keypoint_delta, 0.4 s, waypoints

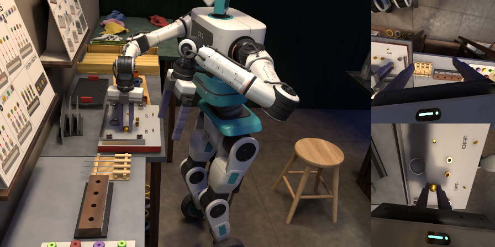R -184 752 1215, 0 100 -5, 100 0 -3, 24. L -14 593 991, -20 98 -8, 37 0 -93, 128. Base. Camera 806, 3 51 86, 100 -7 0

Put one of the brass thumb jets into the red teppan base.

R499501495531500525469500497 L500500500
